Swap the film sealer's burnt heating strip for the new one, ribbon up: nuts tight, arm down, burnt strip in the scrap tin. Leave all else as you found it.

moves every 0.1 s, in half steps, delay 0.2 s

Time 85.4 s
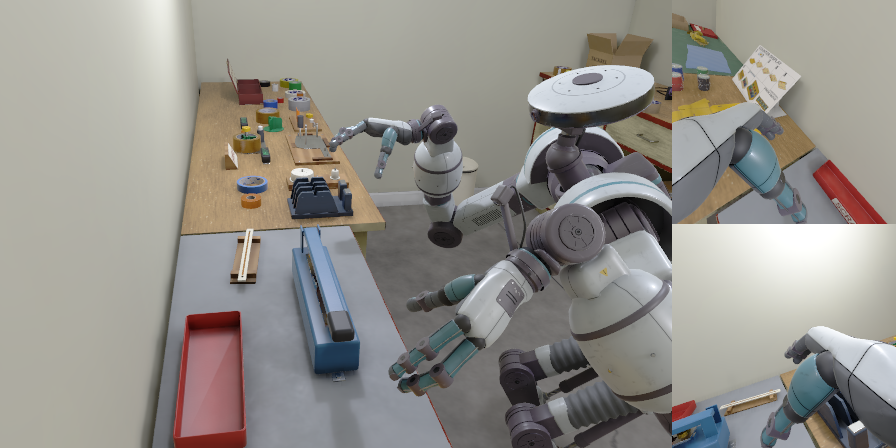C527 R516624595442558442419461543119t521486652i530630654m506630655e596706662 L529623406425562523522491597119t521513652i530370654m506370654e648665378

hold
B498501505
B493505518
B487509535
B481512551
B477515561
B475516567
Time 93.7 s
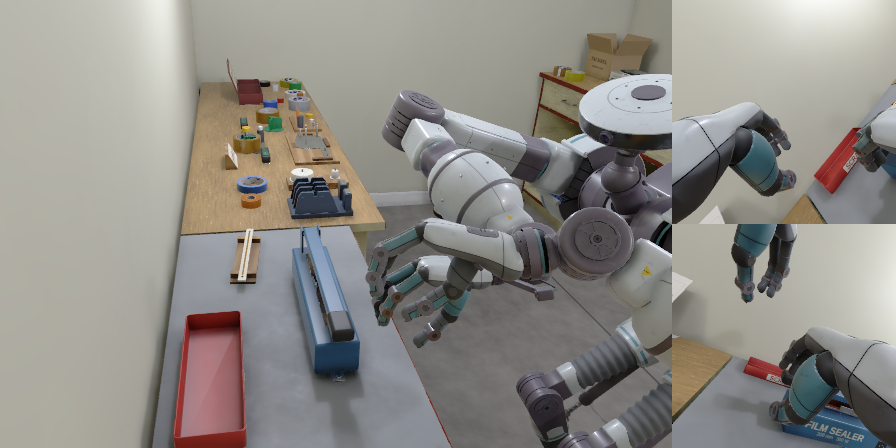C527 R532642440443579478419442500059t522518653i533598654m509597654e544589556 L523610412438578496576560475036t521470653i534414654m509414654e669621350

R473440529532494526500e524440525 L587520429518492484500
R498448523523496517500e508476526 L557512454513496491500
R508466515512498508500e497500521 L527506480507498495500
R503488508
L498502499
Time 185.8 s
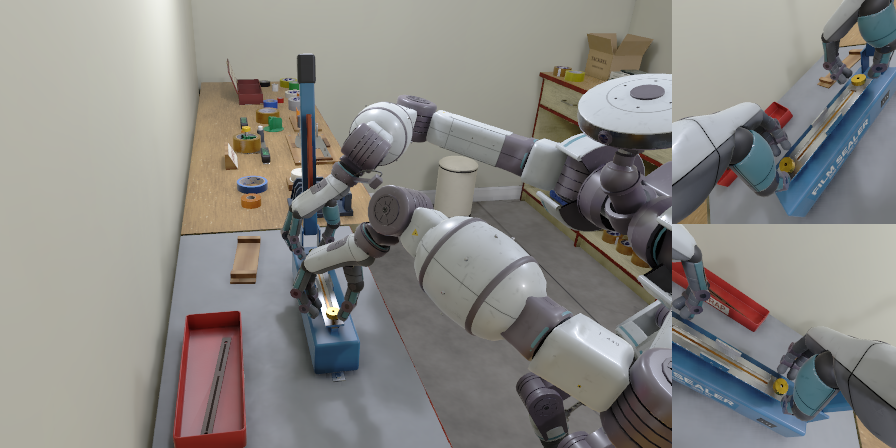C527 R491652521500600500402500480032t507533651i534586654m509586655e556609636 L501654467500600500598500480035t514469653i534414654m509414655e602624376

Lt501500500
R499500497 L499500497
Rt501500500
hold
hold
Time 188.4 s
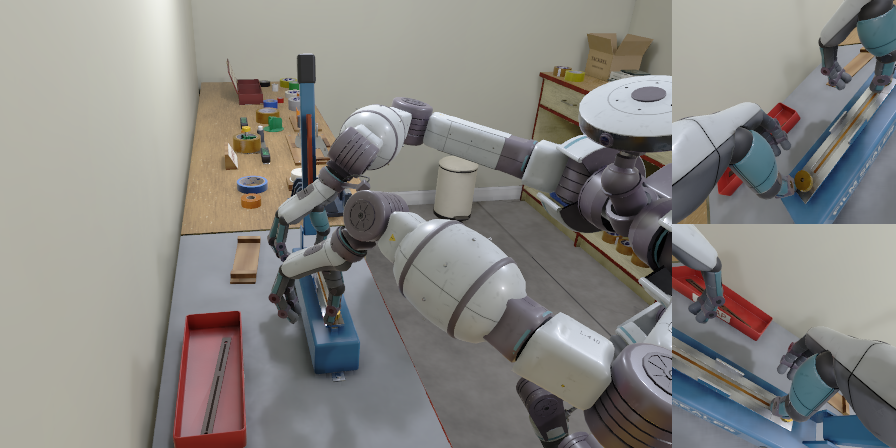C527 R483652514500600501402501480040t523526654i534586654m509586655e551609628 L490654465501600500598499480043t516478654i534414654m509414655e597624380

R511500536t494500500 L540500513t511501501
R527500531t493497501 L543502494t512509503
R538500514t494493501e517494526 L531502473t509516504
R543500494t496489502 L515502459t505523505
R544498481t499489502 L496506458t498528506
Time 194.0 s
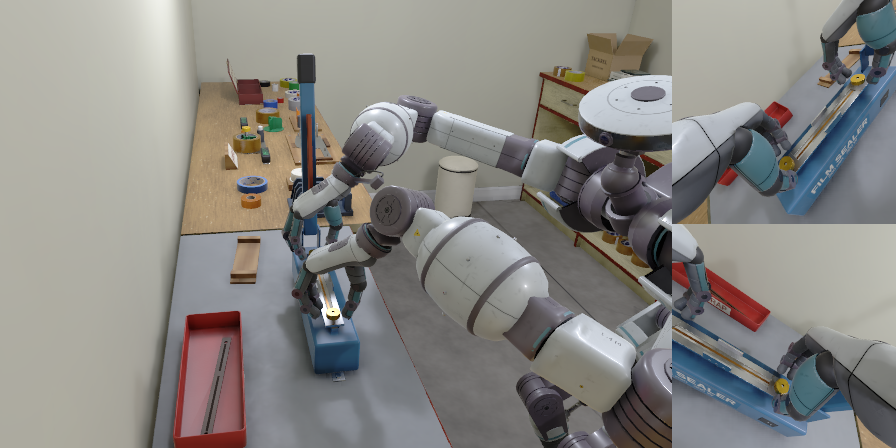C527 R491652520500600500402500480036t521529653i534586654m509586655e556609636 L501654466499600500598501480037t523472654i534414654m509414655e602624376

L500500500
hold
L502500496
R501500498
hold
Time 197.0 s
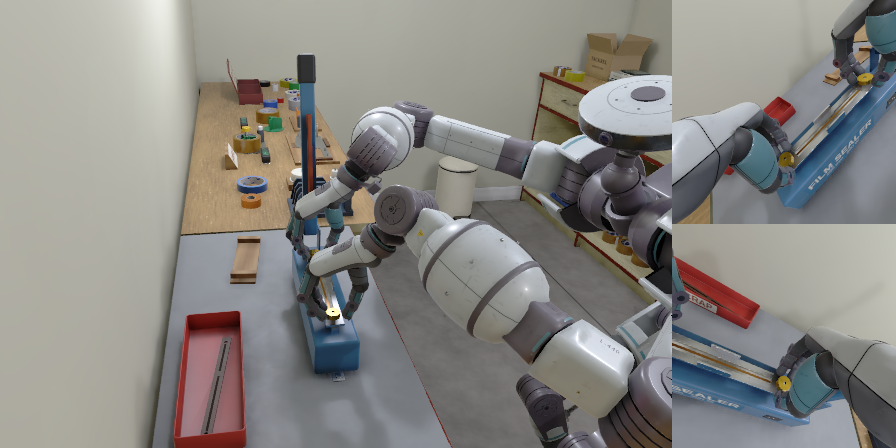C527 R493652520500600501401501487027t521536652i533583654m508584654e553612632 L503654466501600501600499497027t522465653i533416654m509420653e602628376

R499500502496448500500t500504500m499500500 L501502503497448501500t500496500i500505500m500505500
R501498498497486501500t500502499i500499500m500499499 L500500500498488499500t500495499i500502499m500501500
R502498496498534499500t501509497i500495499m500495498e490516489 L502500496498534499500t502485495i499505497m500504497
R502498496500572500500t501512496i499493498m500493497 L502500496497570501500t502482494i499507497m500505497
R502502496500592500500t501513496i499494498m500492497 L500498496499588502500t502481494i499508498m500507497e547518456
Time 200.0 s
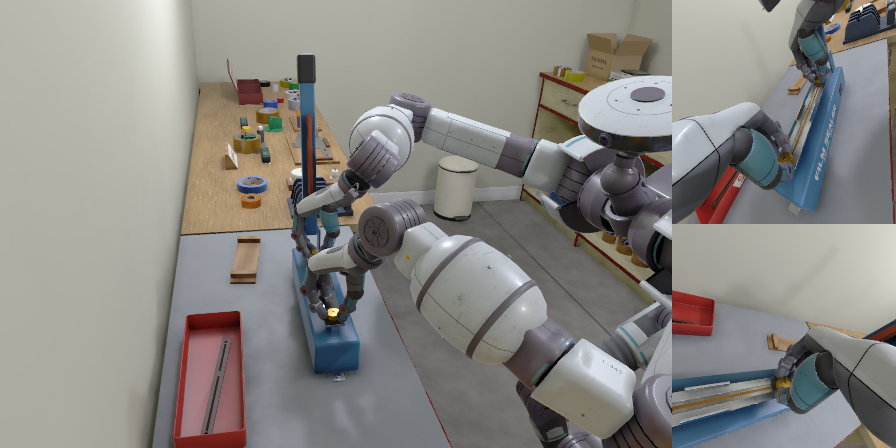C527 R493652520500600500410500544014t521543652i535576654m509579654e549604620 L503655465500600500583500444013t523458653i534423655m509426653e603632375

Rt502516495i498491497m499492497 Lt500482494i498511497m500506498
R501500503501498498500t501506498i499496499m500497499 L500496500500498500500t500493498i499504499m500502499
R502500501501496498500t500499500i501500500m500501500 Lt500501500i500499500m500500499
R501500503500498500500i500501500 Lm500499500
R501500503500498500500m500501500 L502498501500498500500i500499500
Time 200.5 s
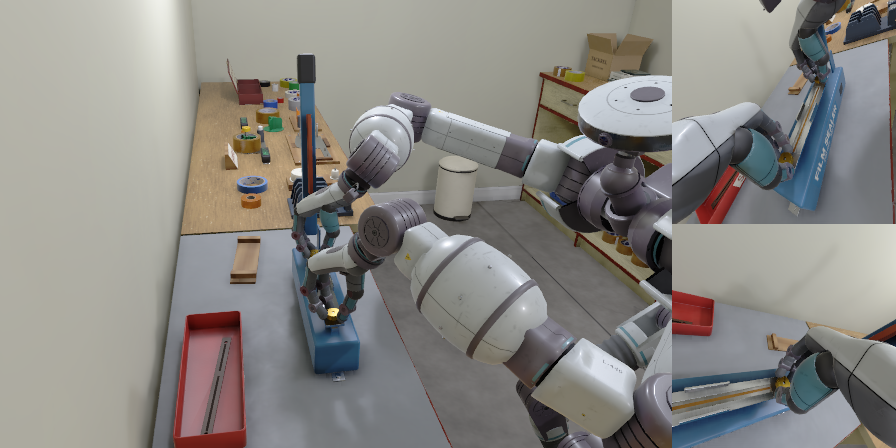C527 R492652520500600500410500544015t522542652i534577655m509579654e549604620 L503655465500600500583500444015t523459653i535422655m509425654e603632375

R501500503500468500500t499500500i499501500m500501500 L501500503498470499500t500500499m500499500e491522509
R501500503500430500500t500498500i500502500m500503500 L501502503499434497500t500502500i500498500m500497500e482544518
R500500504498408499500t500493500i500505500m500506500 L501502503499414497500t500507500i499494499m500493500
R501500503496402500500t500497501i499499500m500501501e541528582 L501500503498408499500t499502501i499502499m500498501
R500500500496404500500t500502501i499494500m500496501 L499500502497410501500t499497501i499501500m500503501
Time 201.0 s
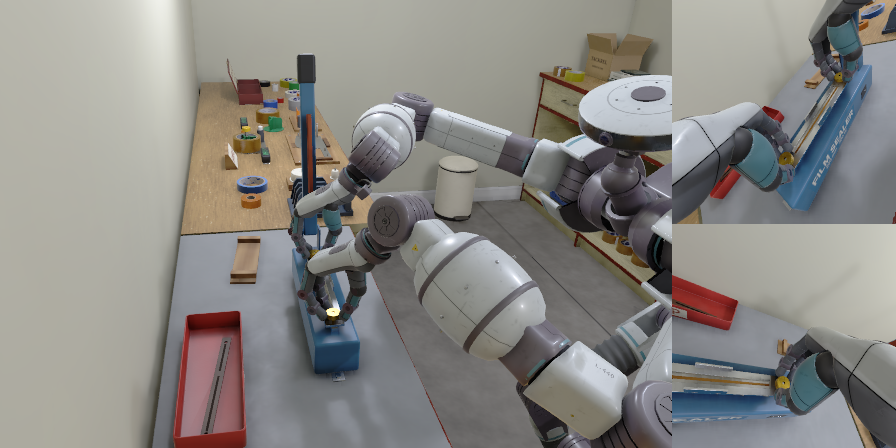C527 R493652520500600501402500521019t522540652i534580655m509581654e551605626 L503654465501600501594500465019t523461653i535420655m509423653e602637377

R500498500496410500500t500503501i499494500m500492500e533520556 L500502500498414499500i499500500m500504501
R497498501495432502500t500504500i500500499 L500502500498434499500t499495500i500498500m500505500
R498498499496466503500t500507498i499495498m500496498 L499500502496468500500t500494498i500504499m500502499
R502500496497510501500t501516494i499491497m500493496e496516498 L502502501496512500500t502485495i499510498m500505497
R503500495498554499500t502523491i498486496m500490495e482520478 L501500498498554499500t503476492i498513497m500508496
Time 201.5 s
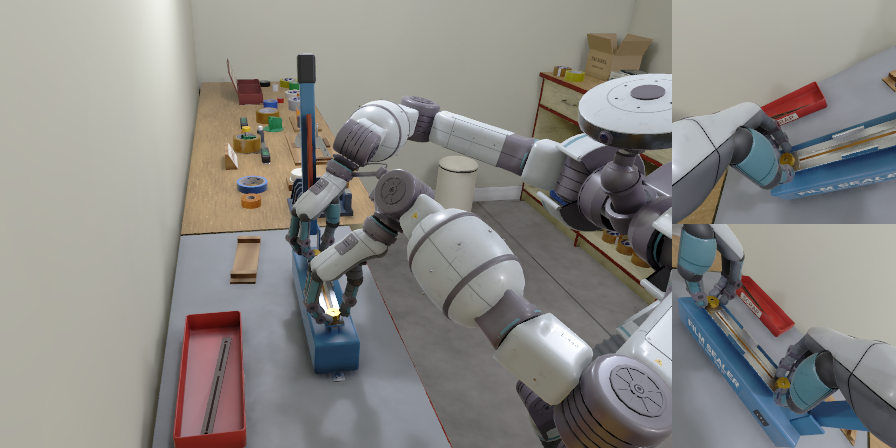C527 R492652521500600501418500443018t522540653i534578654m509579655e559611641 L503654466500600501591500542020t521461654i534418655m509424655e592634385

R502500496501582498500i498488496 L500500496500582500500t503476492i498512497m500509496
R502498496502594501500m499489496 L499498497502592501500m500509496
R501498498504598502500t504512497i499494499m499494498 L499498497502594501500t501487496i499507498m500505498
R500498500503596499500t502500500i499500500m500499500e458472416 L499498497502594501500t499499500i500501500m499500500e526514479
R501498503503580499500t503499500i500501500m500500499 L498496499503578504500t499501500i500500499m500499500
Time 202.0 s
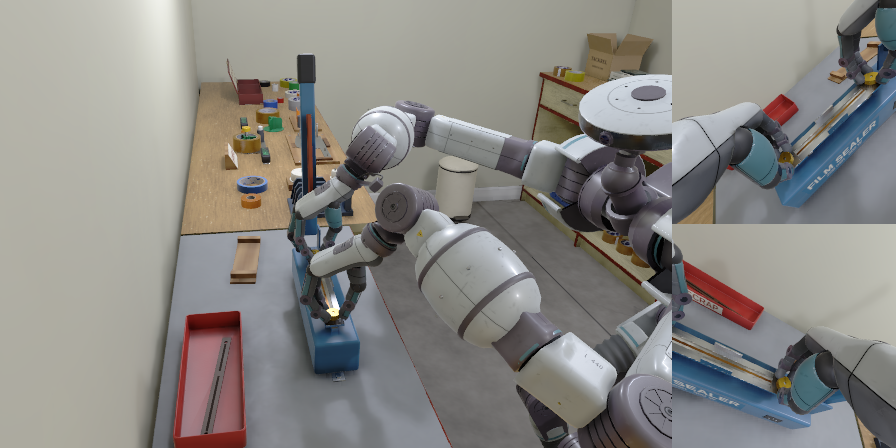C527 R493653520500600499400500499013t517544651i534575654m509579654e554612634 L503654466501600499599499485014t522458653i533421655m509426653e599637379

R500498504504546502500t504499500i499502500m500499499 L500496500504542502500t499501500i500500499m500499500
R502500505504500502500t502499500m500499499 L501500503502500501500t499501500i500500499m500498500e498516504
R501500503503450499500i500500499 L503500504501454498500t499501499i500499500m500498500e494520508
R501500503500416500500t500497500i500503499m500504500 L501502503499420497500t499504499i500496500m500495500
R501500503498404499500t500496500i500503499e541524582 L501502503498408499500t500506500i500495501m500494501
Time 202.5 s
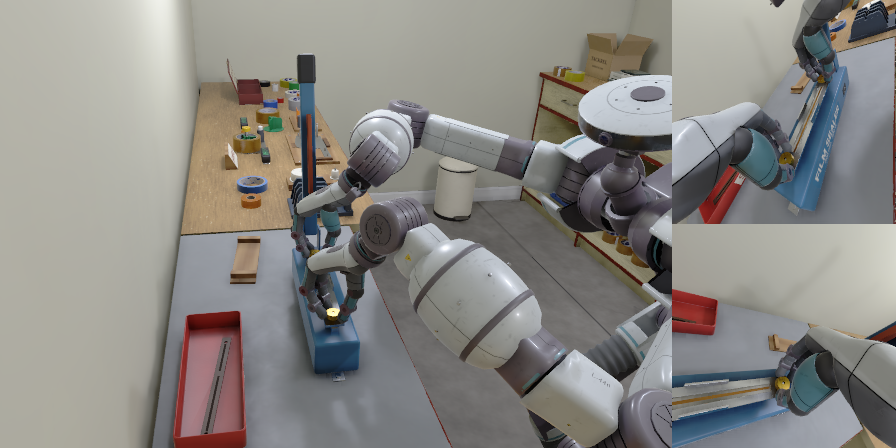C527 R493652520500600500407500536019t519540652i534579655m509580654e548609621 L503654465500600500587500451019t522461653i534420654m509423653e601640377

R501500503497402501500t502497501i499502500m500498500 L501500503498406499500t500497500i500498500m500501501
R500498500497404501500t502497501i499503501m500495501e537520562 L500502500498408499500t500496501
R497498501496416500500e533492547 L498500499498420499500
R498498499496452500500t501506499i500499500m500499499 L500502500497454501500t500500499m501500500
R500498500497494501500t502516496i499493498m500496497 L502502501496494500500t501493498i499503500m500502499
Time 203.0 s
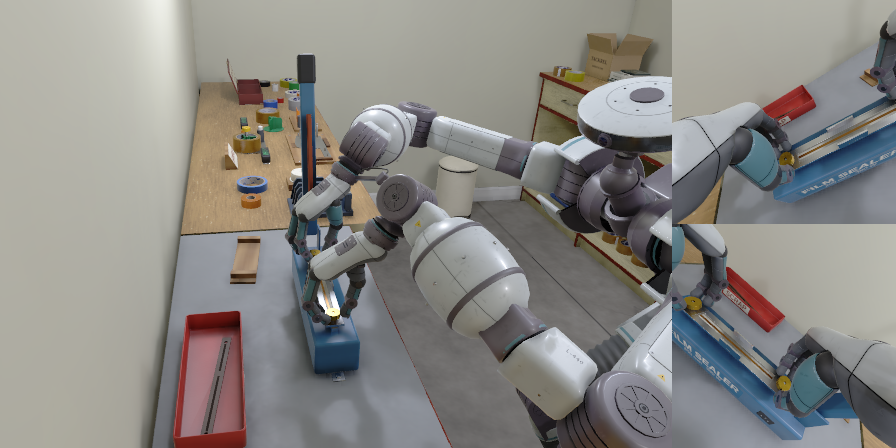C527 R493652521500600502411501453026t521536653i534583654m509581655e557614639 L503654466500600501595500531022t521462654i534416654m509422654e594640384

R501500498498538499500t503524493i499489497m500492496 L500500500498538499500t502484495i499507499m500506497
R502500496500570500500t502516495i499493498m500493497e485474471 L499500497500570500500t503476492i499511497m499510495
R500500496502588501500i499494499m499492497 L498498495501586503500m499509496
R499500497502594501500t502515495i499493499m499489496e467464435 L497498496502592501500t501477492i499509498m500509497
R498502499502596501500t503517494i499493498m499488495 L496496498502592501500e530512474
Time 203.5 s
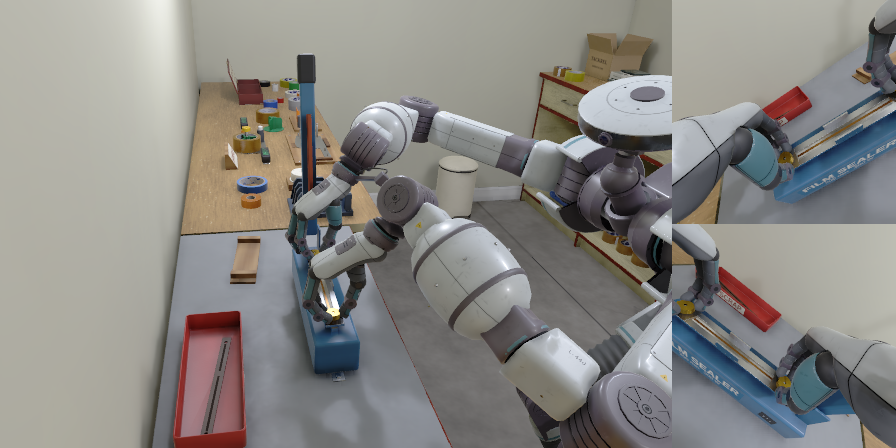C527 R493652521501600500406501466015t521544651i533578653m509581654e557610639 L503654466500600500598500518015t523458652i533420654m509425653e595640383

R497500501504592502500 L496496498504588502500m500509497
R499500502504564502500t507517495i498493498m500489496 L497498501504560502500t499479492i498509497
L499496502502526501500
R499500506503506499500t509519494i498492498m500487496
hold
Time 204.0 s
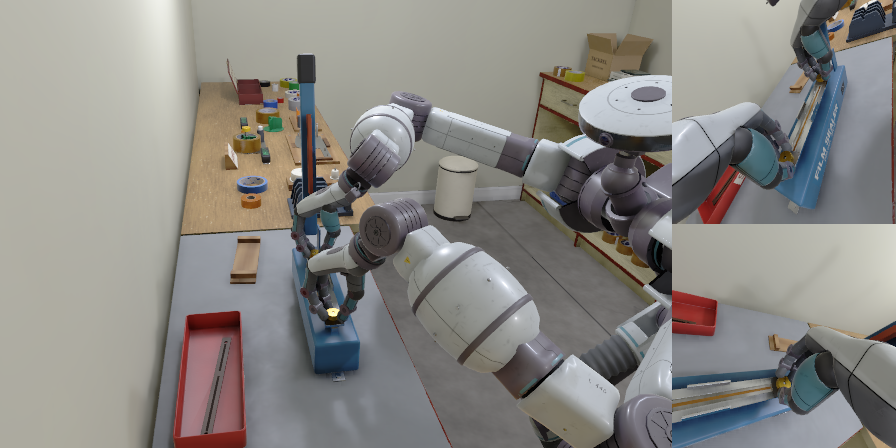C527 R493652520499600499410500543013t517545651i534577653m509580654e549604621 L503655465500600500583500444013t525457652i533420654m509426653e601643378

R500502504t507517495i498492498m499489496 Lt498482494i499508498m500507497
R501502503500498500500t503507498i499497499m500496498 Lt499492498i500504499m500503499
R502502501500496500500t499500500i500501500m500501500 L500498500500496500500t500501500i499500500m500499500
R501502503500498500500 L500498500500498500500i500499500
R500502504t500499500i500501500m500501500 L501498503m500499500
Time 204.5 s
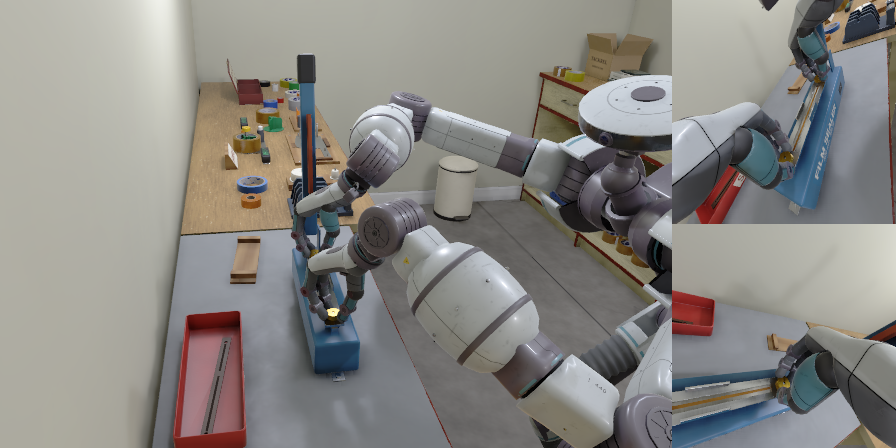C527 R493652520500600500410500543014t518544652i534577654m509579654e549603620 L503655465500600500583500444015t524458653i533420654m508426654e601643378

R500502504500472500500i499501500 L500500504500474500500t500500499i500499500m500499500
R501502503500434500500t500499499i499502499m500503499e528514562 L501500503501436498500t500501500i500498500m500498500
R500500504498412499500t500497499i500504499m500504499 L503500504498414499500t499506500i500494500m500493500
R501498503497404501500t504495502i500502501m500500501e539526581 L500500504498408499500t497504501i500498501m501499501
R499500502497404501500t504495502i500497501m500495501 L498502504498410499500i500504501m501503501
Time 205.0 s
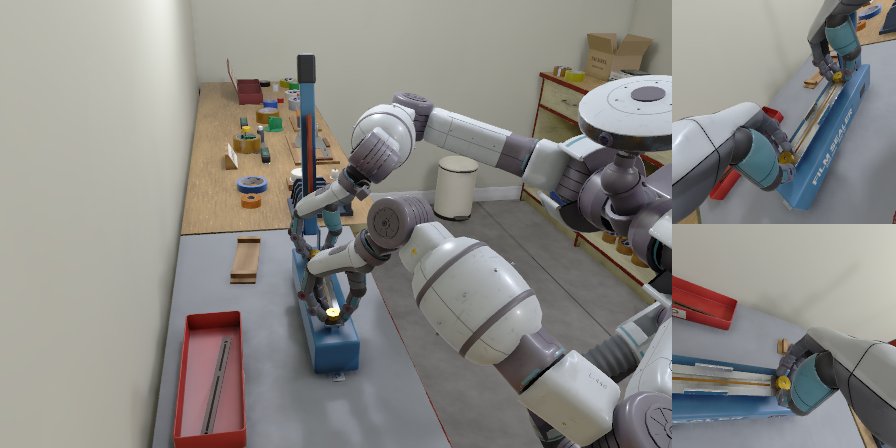C527 R493652520500600501401500514020t518541652i534581653m509582653e551605626 L503654465501600501596500472020t524461653i533417654m508423654e601642378

R498498499496408500500t503496502i499492501m500491501e533520556 L498502499498414499500i500510500m500504500e453478542
R498498499496428500500t501508499i499498500m500498499 L500502500498432499500i500507500m500504500
R500498500495462502500t501518495i499496498m500496497e513506519 L502500501497464501500i500506500m500499500
R503500499497506501500t502526491i499492496m500492495e501512503 L503500499497506501500t501490498i500504499m500503499
R502498496500552500500t502519493i499493497m500493496e483522481 L503500499498550499500t502481495i499508497m499507497
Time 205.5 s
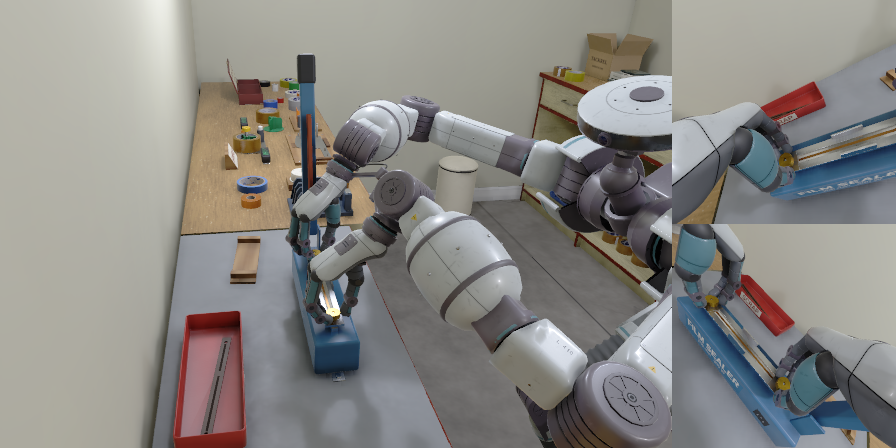C527 R492652521500600501416501446020t522537653i534578655m509578655e559610641 L502654466500600501592500538021t521464653i533422655m509424654e591638386

R500498496500582500500t502518493i498492497m499492496 L502500496500578500500t502475491i498511495m499512495
R500498496500594500500t504518494 L500500496502590501500t501478492i498511495
R498496499502596501500t504511497i499496499m500494498e461472428 L500500496502594501500t499487496i499507498m500506498
R499496502504596500500t505502500i500499500m501497500 L499498497501594503500t497499500i500502500m500499500
R500496500504584502500t505499500i501500500m501500500e463476420 L500498500504582502500t497502500i500501500m500498500e514510489
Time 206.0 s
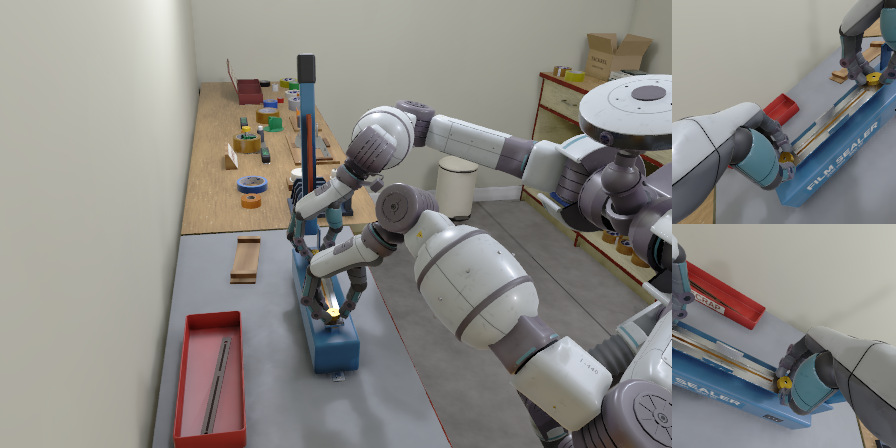C527 R493653520501600499400501498015t515544651i534577653m508581653e555612634 L503654466501600499599499487013t526458652i534422654m508427653e598640380

R499500497504548502500t504499500i500500499m500502500 L500498500504546502500t496502500i500501500m501498500
R500500500504506500500t502499500i499500500m500502500 L501498503502504501500i500501500m501498500
R501498503503458499500i499501500 L503498504501458498500t499501500i500501500m500498500
R501498503500422500500t501498500i499502500m500503500e532516568 L503500504499426497500t500504500i500497499m500495500
R500498504497406501500t500498500i500502500 L501500503498410499500t499507500i499495499m500492500
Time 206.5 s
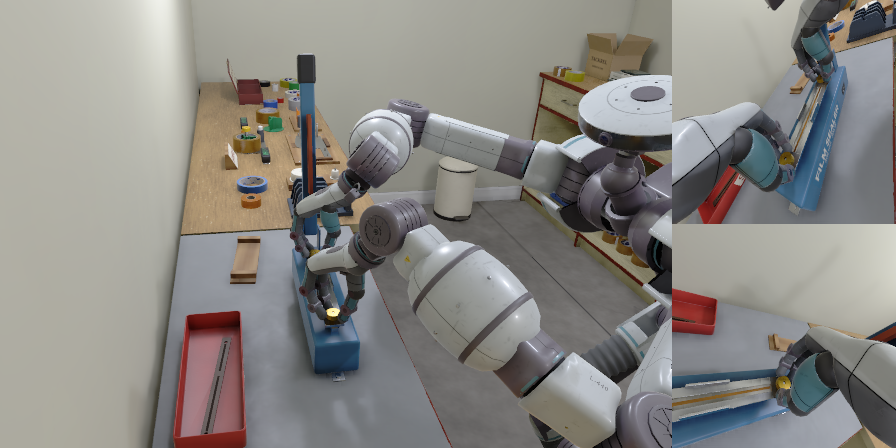C527 R493652520500600500407500538019t519541652i534580654m509581653e548608621 L502654465500600500586500449019t523462653i534421655m509424654e601642378

R501498503497402501500t502495502i500501501m500502501e544526581 L501500503498406499500t498500501i499501500m500498501
R499500502497404501500i500497501m500502501 L500500500500406500500t499496500i500499500m500499500
R499498502496412500500i500496501e535500552 L498500499498412499500i500499500m500499500
R497502501496444500500t500499500i500496500 L498502499497444501500t500495500
R497496501496486500500i500495500 L499498502497484501500t501492498i500506499m500504499
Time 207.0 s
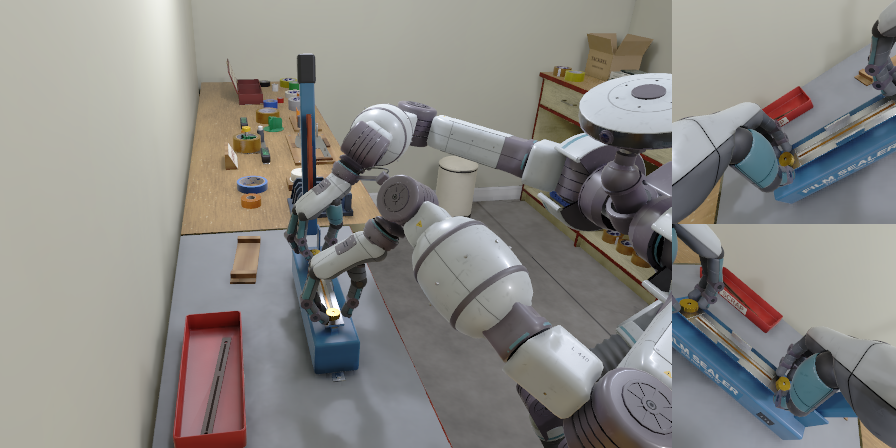C527 R493652520500600502410501456026t521536653i534580654m509584654e557613638 L503654466500600501596499527024t521463653i533418654m509418654e595638383

R501500498498532499500t501510498i499496499m500496499e498484495 L501498498497530501500t502483495i499511498m500510498
R502500496500566500500t502520494i499493497m499491497 L499500497499564502500t503476492i499513497m500513496e539504461
R502500496503584499500t502526492i498489496m499488496 L498498495501582503500t502477492m500509497
R498500499503592499500t503521493m499492497 L497498496502590501500t501477492i498512497
R497500501502596501500i498489496m500491497e463466425 L498498499502592501500t500478492i498514496
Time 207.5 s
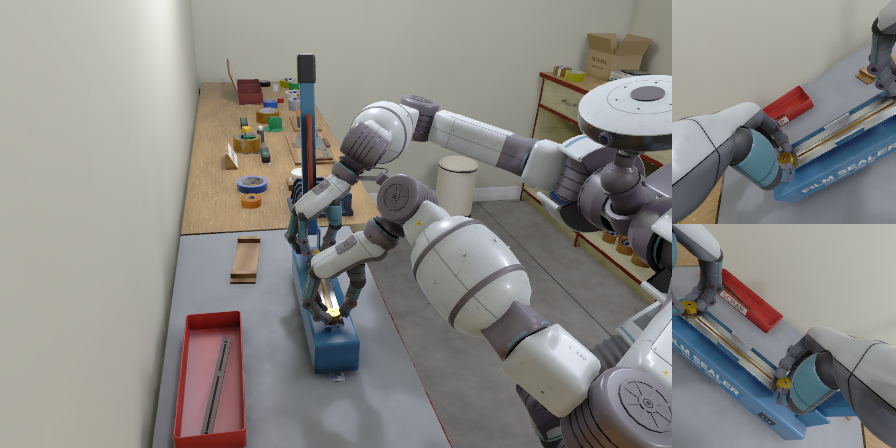C527 R493652520500600500404500471015t520543652i534576654m509581653e558610639 L503654466500600499599500512015t524458653i534421654m509424653e594638383

R497500505502596501500i498490497m500488496 L498498499504590502500
R498500508504572500500i498492497m499486495 L497496501504568502500t497480492i498515495e510510494
R500500509504534500500t506518494m499485495 L498496504502532501500
Lt493480493i497516495m500503499
Rt506516495i498493498m500490497
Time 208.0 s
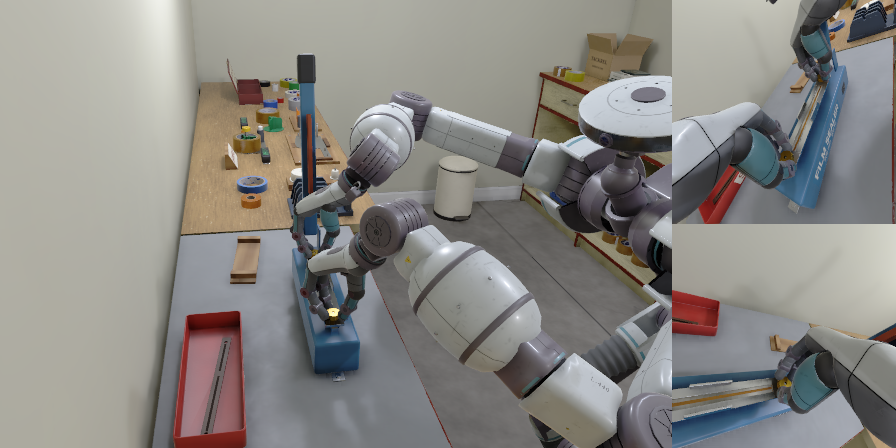C527 R492652519500600499410500543011t518545651i534572653m509581653e549603621 L503655465500600500583500444012t528456652i534420655m508427652e601642377

Rt502511496m500493497 Lt495481493i498514496
Rt502507498i498496499m500495498 L499498502t498490497i499506498m500502499
R503510504501496498500t501495501i499504501m500501500 L500498500500496500500t501500500i500499500m501500500
Rt500482503i501512501m500507501 L499498502m500499500
R502512505501500498500t500478503i501515501m500508501 L498498504500502500500t500501500
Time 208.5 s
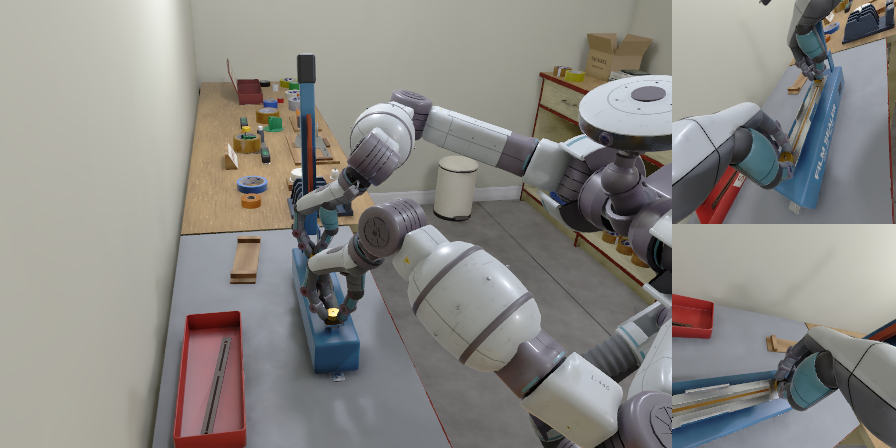C527 R492651520499600499410499544002t521552650i534571653m509578653e549602620 L503654465500600500583500444013t525457652i534420655m508426653e601642377

R503512504501502498500t499475504i500514501 Li500499500m500499500
R502508501501502498500t499481503i499506501 Lt500500499i500498500m500499500
Rt500496500i500501500 L501500503t500505499i500495500m500494500
Rt500502500 Lt498510500i500494500m501489501
R500500500i500499500 Lt497510501i500496500m501488501
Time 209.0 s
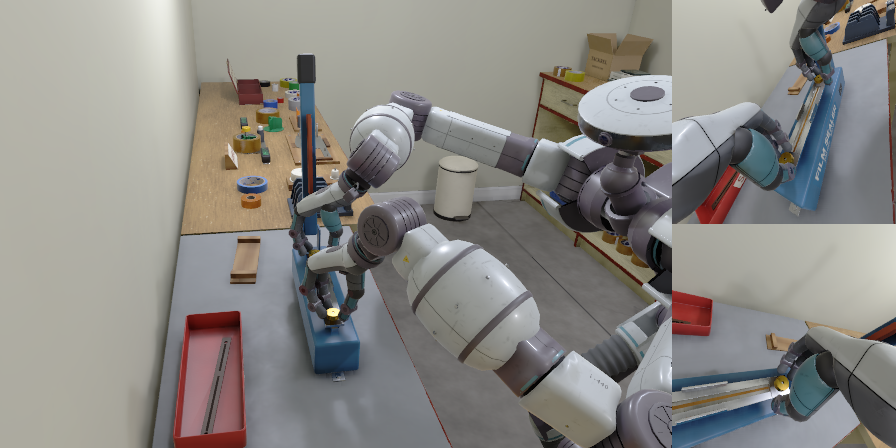C527 R493652521500600500410500545041t521525654i533588655m509586654e549603620 L503654465500600500583500444019t525460653i534418655m508424653e601642378

Rt500502500 Lt497506501i500499500m501495501
hold
Rt500501500
Lm500501500
R499502502
hold
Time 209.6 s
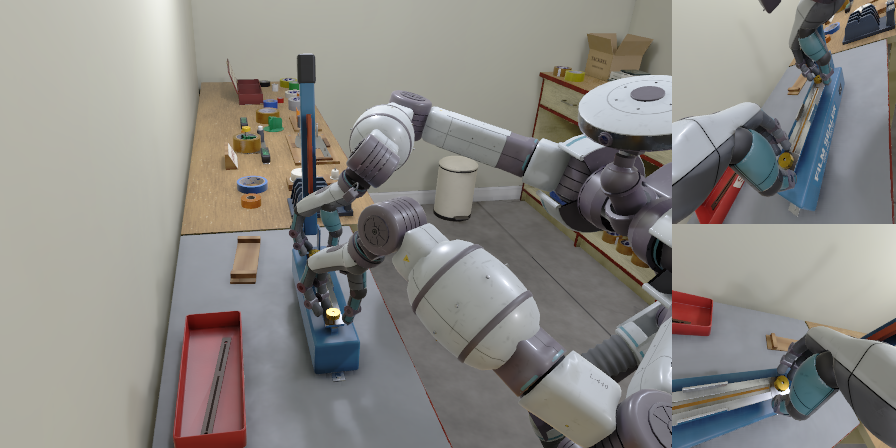C527 R493652520500600500410500544036t521529653i534587655m509586654e549603620 L503654466500600500583500444037t522471653i534414655m509413654e601642378

hold
hold
R500500500500462500500t500502500i500498500m500498500 L500502500500464500500t499498500i500502500m500502500
R500502500500424500500t500505499e533514571 L500502500501428498500t500495499
R500500504497406501500t500501500i500499500m501500500 L502498505498410499500t499499500i500501500m500501500
R500498504497404501500t500504500i500498500m500499500 L502500505498406499500t500496500i499502500m500502500
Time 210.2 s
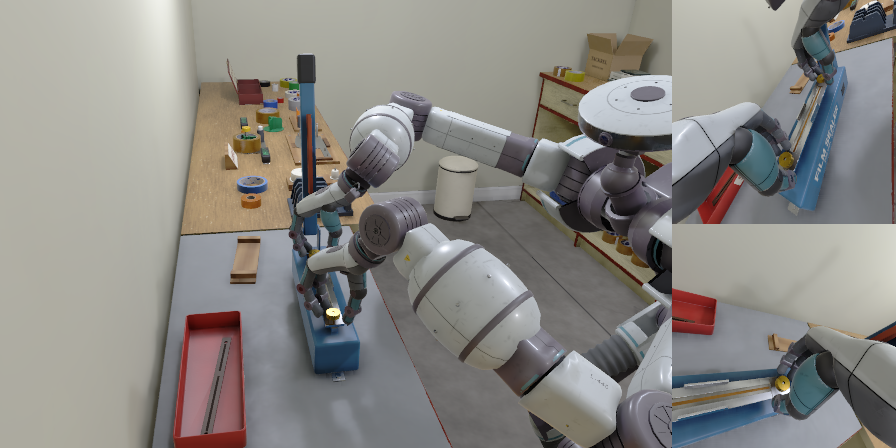C527 R492653520500600500406500535035t521530653i534586655m509586654e550604623 L503655465500600500588500452035t522470653i534414655m509414654e601641378

R498500504497406501500t501511498i499495499m500495499e537528566 L498500504498408499500t501490498i499506499m500505499e458478537
R498502499496410500500t500501500i500499500m500499500e532508553 L497504501498414499500t500499500i500503500m500502500
R498498499496436500500t500500501m500498500e524494534 L499498502497440501500t499499500i500504500m500504500e469484527
Rt499500501m500497501 L502500501497474501500t499504501i500504500m500504501
R503498499498518499500t500503500 L501500498496518498500i500505500
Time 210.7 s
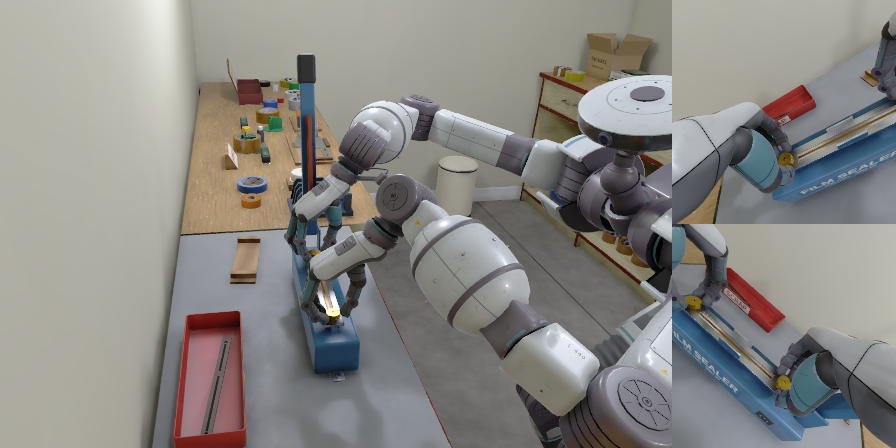C527 R492653521500600501412501452024t522539652i533585655m509582654e559609640 L502654466500600502595499532023t522462652i533420654m509419654e593637384

R504498497498556499500t500505500i500497499m500496500 L501498498498556499500i500499500m500504500
R504500497500580500500t500502500e481468462 L501500498499578502500t501493499i500503499m500502499
R502500496503592499500t500506498i500496499m500497498 L501500498501588503500t502483496i499507498m499506497
R501500498503596499500t501506498m500496499e462462422 L501500498504594502500t502481495i499510497m499507497
R501502498503596499500t501507498i500496500m500494498 L500498500504594502500i498510497
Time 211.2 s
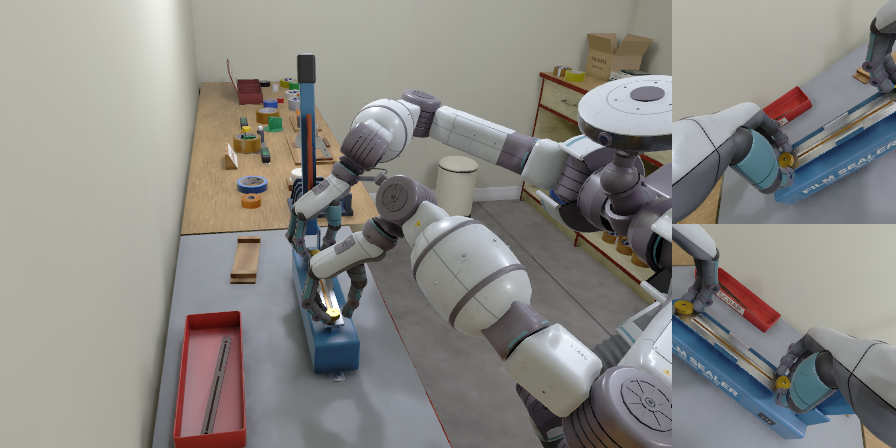C527 R493653521500600499404500474021t521540653i533584654m509579655e558605638 L503654466500600499600500510022t521465653i534421655m509424654e596637382

R501498498504580502500m500494498 L501498503504578502500t500484495i498514496m500507497
R498500499504544502500t501507498i499497499e481484451 L499498502504542502500t499483495e503504499
Rt502509498i499496499m499494498 Lt498483494
Rt504510497i499496499 L501498503500502500500t497481494i498513496
Rt504511497 L501498503t497481493i498514495m500506497
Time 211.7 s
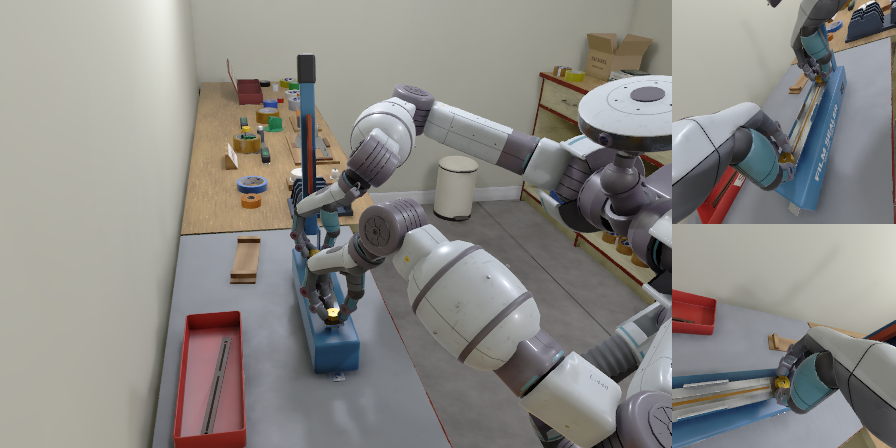C527 R492653520500600499410500543016t520542652i534580654m509577654e550599621 L502655465500600500583500444013t525459652i534423654m508428652e601641377

Rt504512497i499495499m500494498 Lt496480493
Rt502507498i500497499m500496499 Lt497488496i498509497m500504498
R500500500500498500500t500501500i500499500m500499500 L502498501500498500500t500498500i499501500m500501500
Rt500499500i500501500m500501500 Lt500501500i500499500m500499500
R500500500500502500500 L501498503
Rt500499500i500502500m500501500 L501500503500502500500t500501500i500499500m500499500
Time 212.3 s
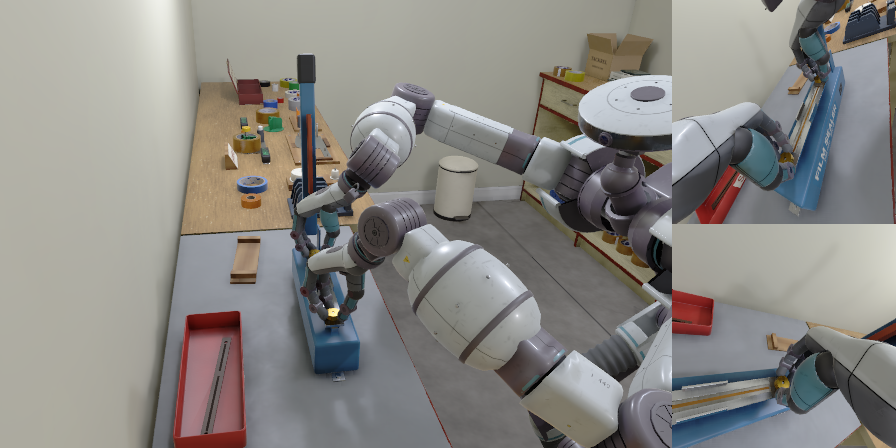C527 R493653521500600500410500543016t520541653i534580654m509576654e550598621 L503654465500600500583500444013t525459652i534422655m508428653e601641377

R500500500500502500500m500502500 Lt500501500m500499500
Rt501496500i500504500m500505500 Lt500504500i500496500m500496500
Rt501490500i500506500m500508500 Lt498510500i500493500m501489500
Rt501491500 Lt497508501m502487501
Ri500502500 Lm501491501
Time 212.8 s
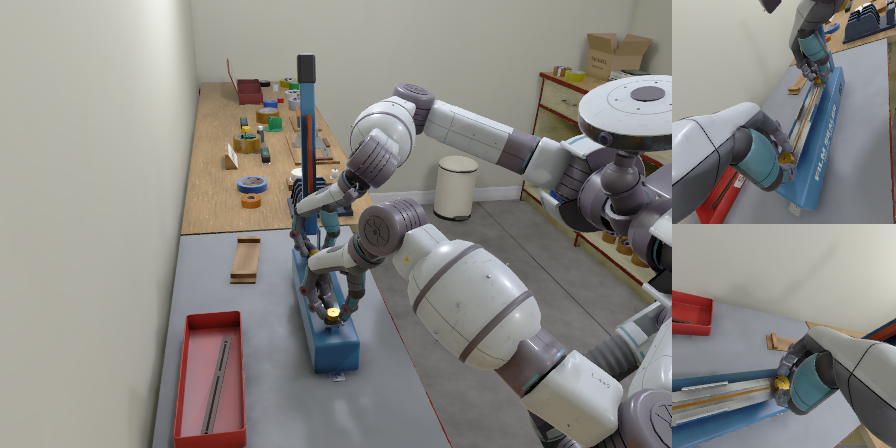C527 R492653521500600500410500544020t520539653i534582654m509579654e550598620 L503654466500600500583500444018t526461653i534420655m508425653e601641377

Lt498502500i499499500m500498501
R500500500500486500500t501501500i500498500m500498500 L500500500501486498500t498499500i499502500m500503501
R500500500500450500500i500501500m500499500 L500500500501454498500
R501500503498420499500t500500501e535520576 L499500502498424499500m500502500
R500500504498408499500t500501500i500498500m500499500 L500500504498410499500
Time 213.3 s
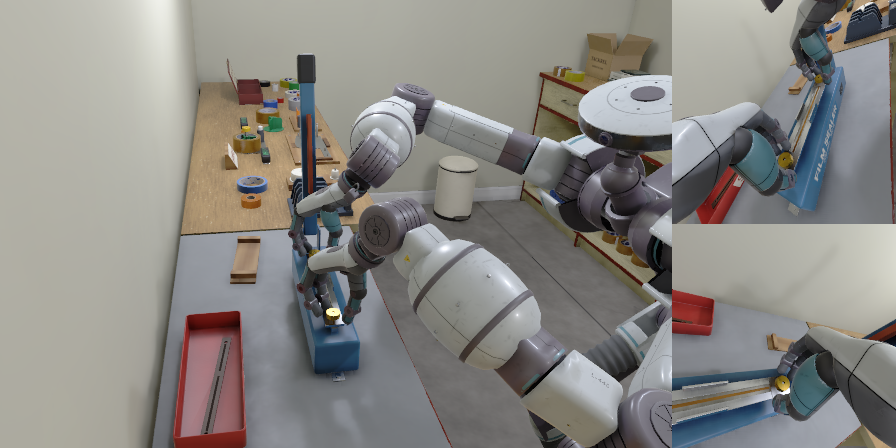C527 R492653520500600500409500541035t521530653i534587654m509586654e550598621 L503654466500600500585500447035t522470653i534414655m509414655e601641377

R500498504497406501500t500505499i500497500m500498499e539530576 L501500503498408499500t500498500i500503500m500503500
R497502501497408501500t500501500i500501500m501500500e534528563 L500502500498412499500t500494500i500506500m500505500
R497500501496416500500t500502500i500499500m500497500e532506549 L499500502497420501500i500506500m500505500
R497500501496446500500t500504501i500495501m500494501 L499500502497448501500t500495500i500506500m500506500
R499496502496484500500t500509500i500501500m500496500 L500500500498482499500t500496500i500501500m500505500
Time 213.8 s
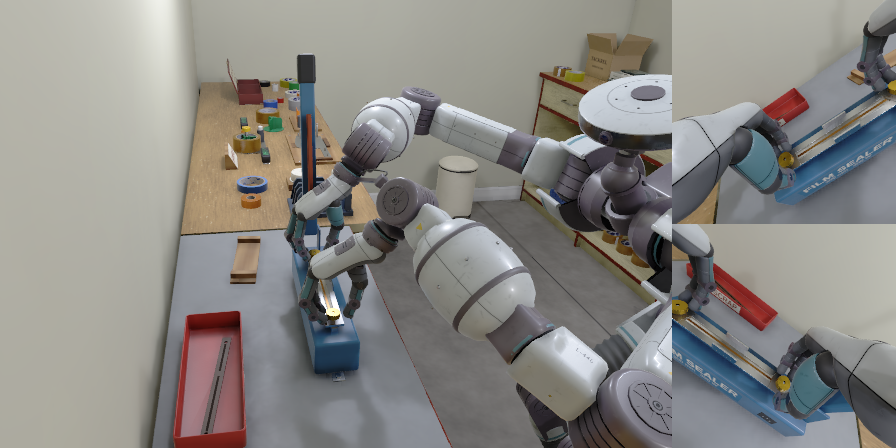C527 R493653521500600502407501463031t521534653i534586654m509584654e559604639 L503654466500600501598499521027t521466653i533419655m509418655e595636382

R503498499498526499500t500504500m500495500e499484493 L501500498498524499500t500496500m500504500
R504500497500560500500t500504500i500501499m500495500 L501500498497560501500t501493498i500505499m500502499
R503498495500580500500t501507498i499492499m500496499 L502500496499580502500t501483495i499510497m500505497
R501500498501592498500t502518494i499486498m499491496e468464436 L501500498502588501500t502475490i498514495m499510494e544514459
R500502500503596499500t503526490i499484496m499486493 L498500499502592501500t500476491i498515495
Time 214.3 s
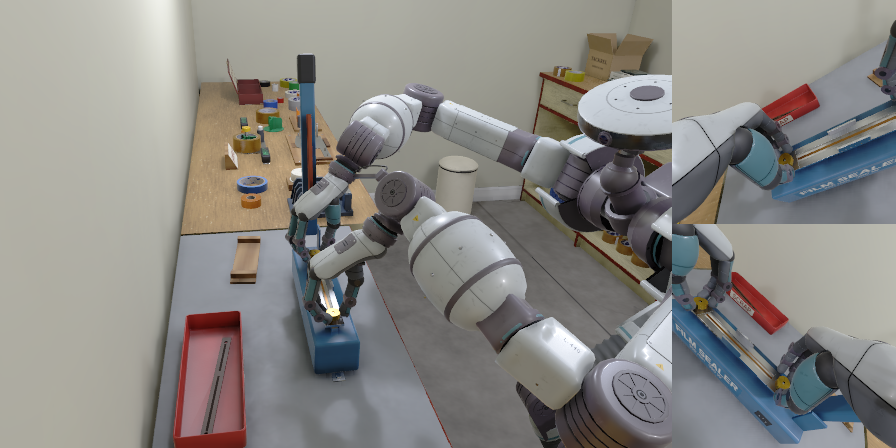C527 R493653521500600500408500460023t521540653i534588654m509578655e560602640 L503654466500600500597500523017t522461654i534423655m509425655e594636383

R501500498504596502500t504524491i499490497m499485493e461464410 L500498500502592501500t497475490i498516495m500509496
R498500499504578502500t505524491i498489497m499486494 L499498502504574502500i497518494
R497498501504542500500 L498498499504540502500t494476491i497515495
hold
Rt509524491
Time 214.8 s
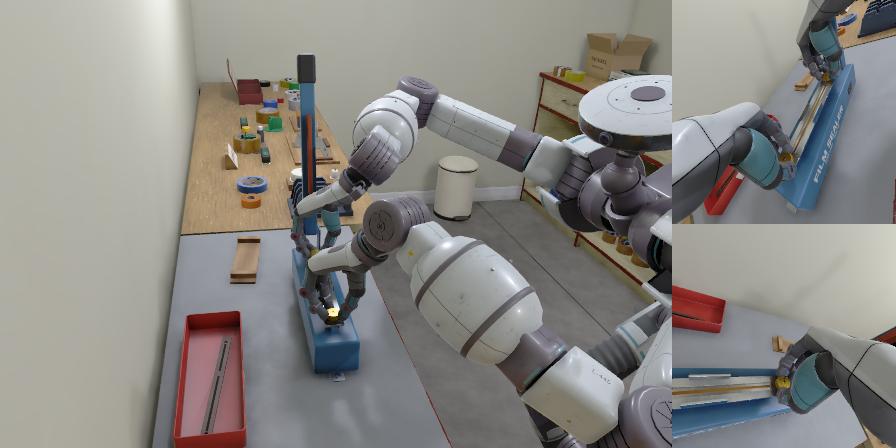C527 R493653520500600499408500539013t518544652i534578653m508577654e552594622 L503655465500600499585500448012t527458652i535424655m508428652e601640377

Lt494478491m500506497
R501500503t505513496i499495498m500492497 Lt496487496i498509498m500503499
R501500503500498500500t500501500i500499500m500499500 L502498501498498499500t500499500i500501500m500501500
Rt500499500i500501500m500501500 Lt501500500i500499500m500499500
R501500503500502500500 L501500503t500501500
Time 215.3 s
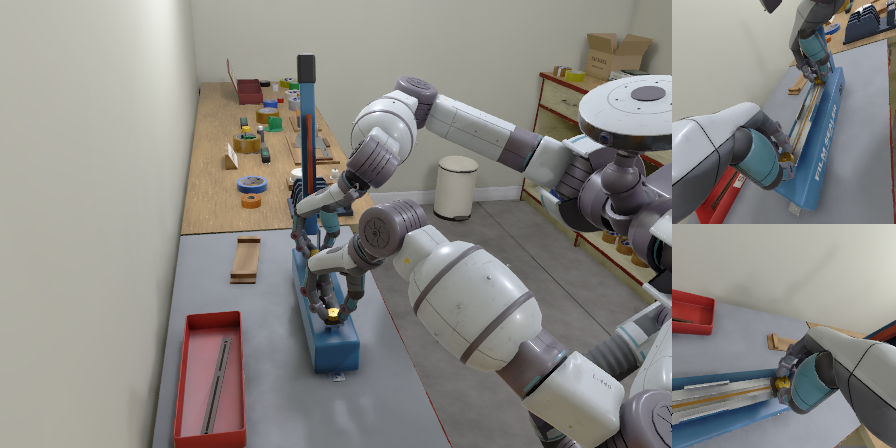C527 R493653520500600500410500543013t517544652i534578653m508577654e551594620 L503654465499600500583501444012t526458652i535423655m508428653e602641377

R501500503500504500500t500500499i499501500m500501500 L501500503501504498500i500500499m500499499
Rt500500499m500501500 L501500503t500500499i500499500m500499500
R499500502500502500500t500496500i500504500m500504500 Lt500504500i500496500m500496500
Rt502489501i500509500m500507500 Lt497510500i499492500m501489501
Rt504488501i500509500m501506500 Lt496510500m501487501
